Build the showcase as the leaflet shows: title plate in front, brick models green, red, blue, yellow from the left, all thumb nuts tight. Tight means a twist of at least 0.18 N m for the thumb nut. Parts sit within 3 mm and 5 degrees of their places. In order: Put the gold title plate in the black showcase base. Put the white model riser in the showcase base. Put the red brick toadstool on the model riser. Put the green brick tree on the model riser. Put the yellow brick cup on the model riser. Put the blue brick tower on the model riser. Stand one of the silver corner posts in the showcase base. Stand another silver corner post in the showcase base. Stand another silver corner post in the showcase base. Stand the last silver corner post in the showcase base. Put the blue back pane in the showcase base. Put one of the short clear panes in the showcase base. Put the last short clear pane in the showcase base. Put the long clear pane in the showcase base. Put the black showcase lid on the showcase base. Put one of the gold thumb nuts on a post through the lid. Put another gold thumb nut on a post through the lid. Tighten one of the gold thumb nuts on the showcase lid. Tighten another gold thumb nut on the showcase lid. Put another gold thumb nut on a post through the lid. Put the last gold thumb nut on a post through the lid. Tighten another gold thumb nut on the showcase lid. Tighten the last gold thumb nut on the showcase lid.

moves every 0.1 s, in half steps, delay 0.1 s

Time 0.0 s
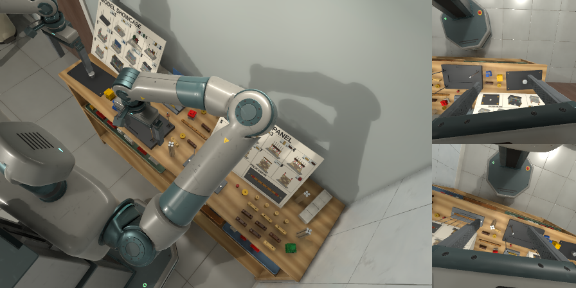C563 R456717366500600500413500550128e532630334 L383718441500600500413500550128e308635403

R502498498 L502498498
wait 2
L500496500504502497500
R499500496 L501496504505504495500
L501496508507504493500e487506494
L502496512507506491500e487504492
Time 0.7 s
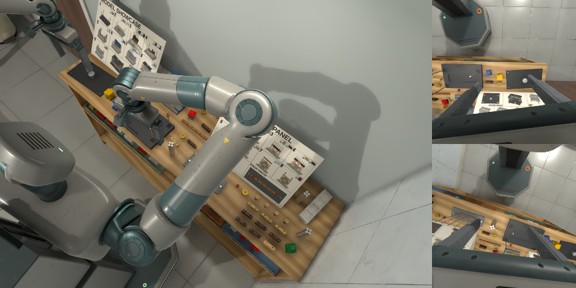C563 R456717366500600500413500550128e532630334 L383717442502600502414501551128e307635403

L503494516510508488500e482506489
R502498498 L505494519512510486500e478512489
L506492521514510486500e474516488
L506492523515512483500e469518487
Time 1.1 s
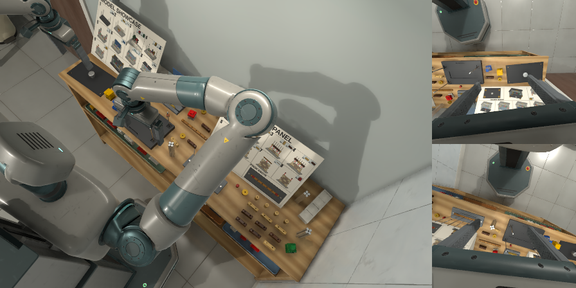C563 R456717366500600500413500550128e532630334 L383717445509599507417504555128e303636401

L509488527519514481500e467520485
L511486529521516478500e463524482
L513482530525516478500e463528482
L515480532527518477500e458534481
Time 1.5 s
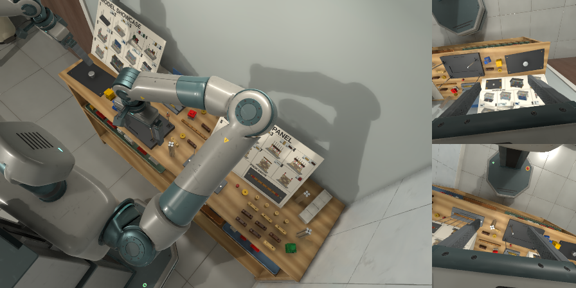C563 R456717366500600500413500550128e532630334 L385715451522596516423507563128e297640398

L517476532531520477500e458538481
L520472533532524474500e458542481
L524466533534524474500e456548481
L527460530538526473500e459552483
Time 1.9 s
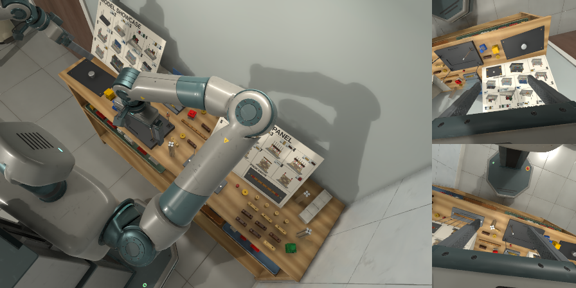C563 R456717366500600500413500550128e532630334 L388711457538588529432505573128e290646394

L533456529542528473500e459558485
L537448526546528472500e461560486
L541440526552530469500e464568490
L547426525558530468500e466574493
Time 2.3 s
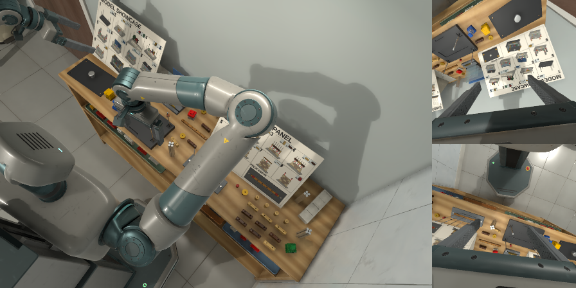C563 R456717366500600500413500550128e532630334 L393704462557571541446495584128e282656391

L549416524565528467500e471576497
L546410523568524470500e480568501
L539412518564520473500e486554502
L531420515557516478500e490540504
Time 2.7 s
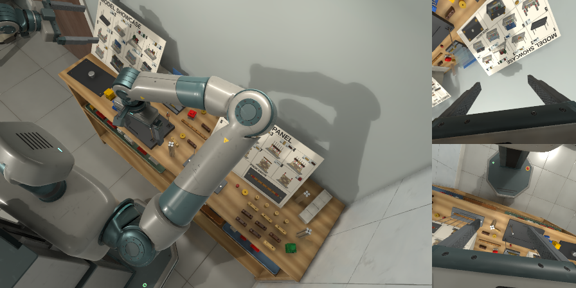C563 R456717366500600500413500550128e532630334 L401690467575541552457471585128e277668390

L524430510550512482500e497524505
L519442503546512486500e498512502
L515452495541512489500e500506502
L516460487539514491500e500504502
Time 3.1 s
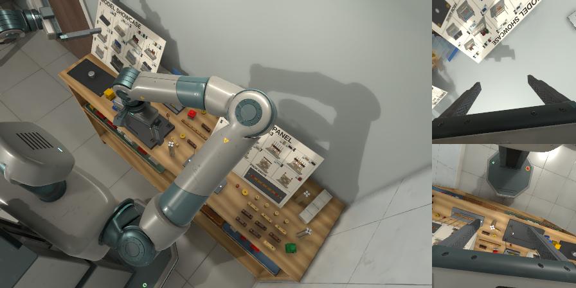C563 R456717366500600500413500550128e532630334 L405679470583516554460450577128e276672390

L517466479538518496500
L517474469540522499500
L515478459545528501500
L513482445551532504500e494528501
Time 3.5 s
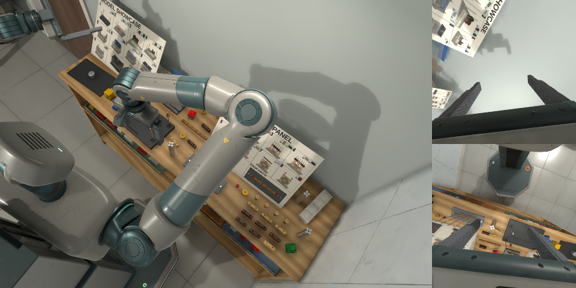C563 R456717366500600500413500550128e532630334 L408673466589503546467434567128e276672390

L509486434561534504500e492544501
L509490423568536505500e493560505
L511498419572536504500e498562511
L513502423567534503500e503564518
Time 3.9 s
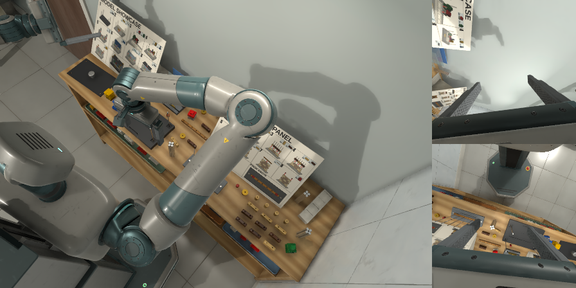C563 R456717366500600500413500550128e532630334 L410671456596492527480413544128e275678390

L517508422565532503500e506564523
L519516422565532503500e513562526
L521524419565534503500e517558532
L523532421565534503500e520556535
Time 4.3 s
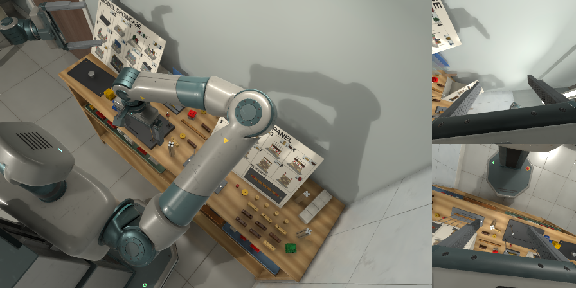C563 R456717366500600500413500550128e533630334 L413673443599488503488401509128e276688393

Re498498502 L525538421566536505500e527550538
L526546423564536506500e529544542
L526552423566538507500e534538545
L526560425566540509500e539532548
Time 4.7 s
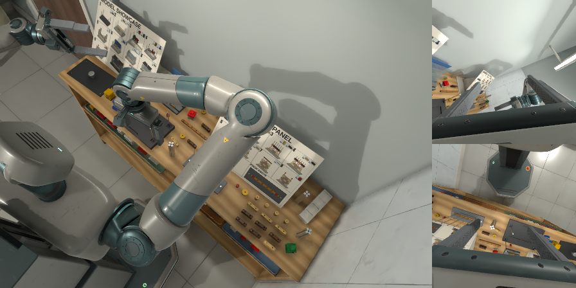C563 R456717366500600500413500550128e532630334 L417680430598494479489404473128e279696398

L523564433564538509500e542528548
L520568440562538510500e542520548
L517570446562538510500e544512547
L514572453561540512500e547502549
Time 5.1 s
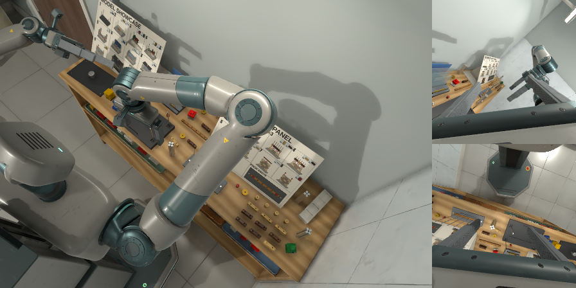C563 R456717366500600500413500550128e532630334 L421692419590512459484421441128e286701406

L510572462561540512500e551498548
L505572471559538514500e548494545
L503572481557538515500e550488544
L498570490556536517500e550480542
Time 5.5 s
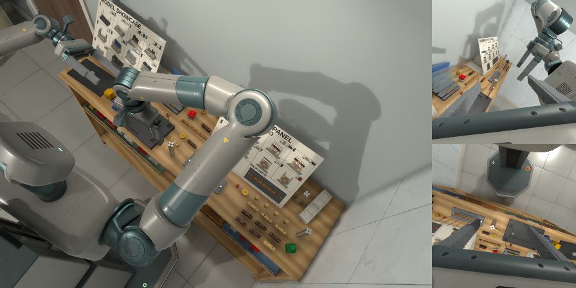C563 R456717366500600500413500550128e532629334 L423705413578535448472444422128e294701414

L494566499554536517500e547476539
L489560508552536520500e549474538
L488554514550534520500e549468536
L486550523550534520500e546468535
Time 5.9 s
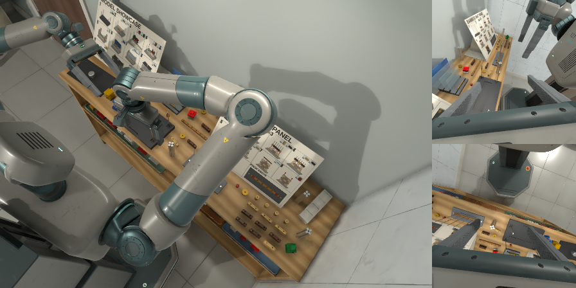C563 R456717366500600500413500550128e532629334 L421716414561559447459467415128e302697421

L483544529548532520500e543464527
L479536534544530521500e538462524
L478528538542526523500e538460522
L476522540540526524500e538458520
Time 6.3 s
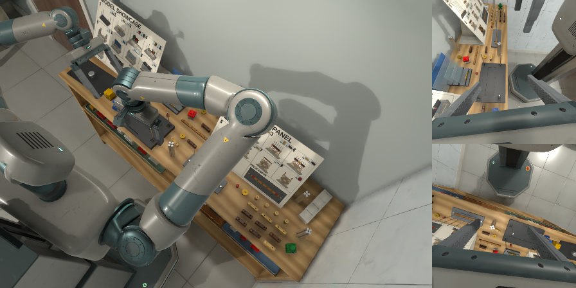C563 R456717366500600500413500550128e532629334 L418724419543579457445485418128e309691426

L477516542538524522500e537462518
L475510543536522522500e533462515
L475504543534520521500e533464513
L475500543532518521500e532460511
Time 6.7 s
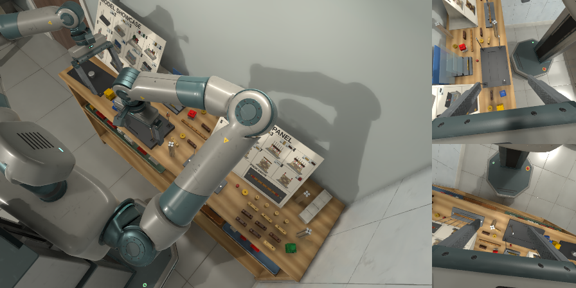C563 R456717366500600500413500550128e532629334 L414727427527592471435495424128e314684428

L477496542528516520500e530464509
L478492540526514520500e526466508
L480490536523512518500e523470506
L481488532521512517500e519474505
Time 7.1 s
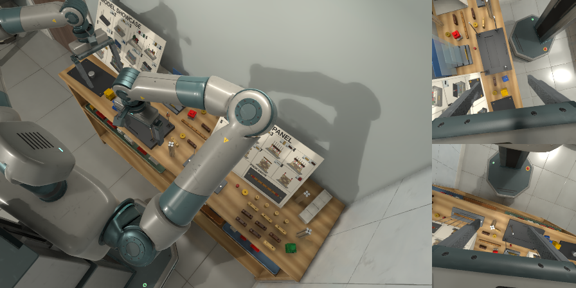C563 R456717366500600500413500550128e532629334 L410727435513598485429499430128e319678430

L482488527519510515500e517476503
L486486525516508511500e514476502
L487488520514506510500
L491488518512504508500
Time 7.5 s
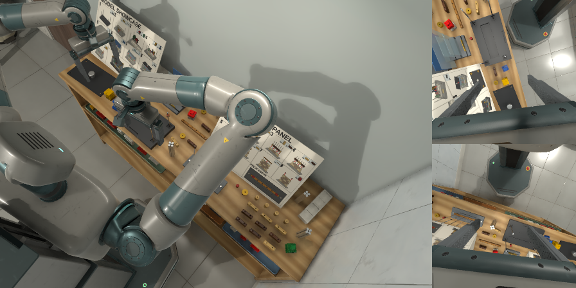C563 R456717366500600500413500550128e532629334 L407725440505600495425500434128e321673430

L492490512509504507500
L495492507507502505500
L496494503
hold
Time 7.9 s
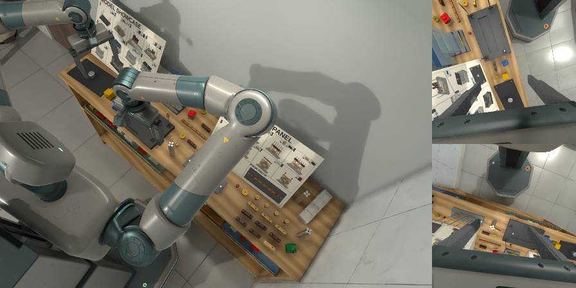C563 R456717366500600500413500550128e532629334 L405724442501600500423500436128e322671430

L500498498
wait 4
L501496496
L501496494
hold
L501496496
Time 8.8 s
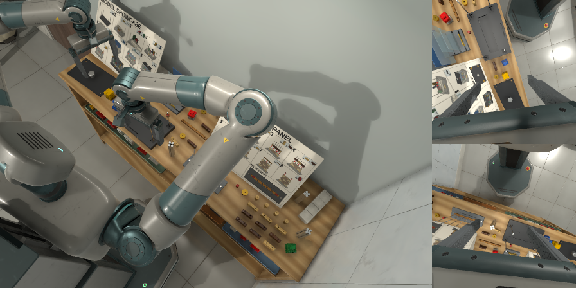C563 R456717366500600500413500550128e532629334 L405724442500600500423500436128e322671430

hold
hold
hold
B498507500
B493520499
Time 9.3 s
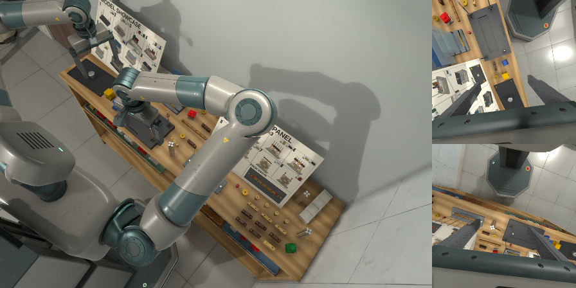C563 R456717366500600500413500550128e532629334 L405723442500600500423500436128e323671430

B488534499
B486540499
B488537499
B492525500
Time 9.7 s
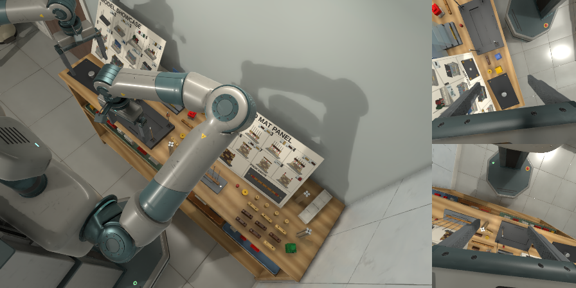C563 R441717369500600500414500550128e519629336 L390723445501600500423501436128e310671433

hold
hold
hold
hold
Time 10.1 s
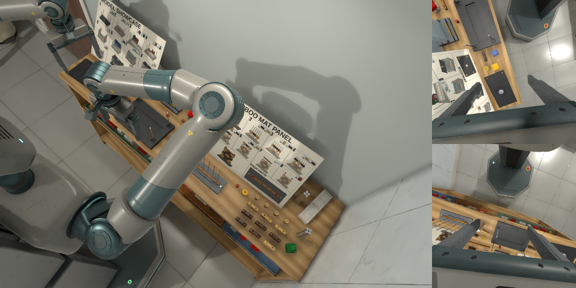C563 R439717370500600500414500550128e514630337 L388723446500600500423500436128e304671435

L488500500500500500500
L490500500
hold
hold
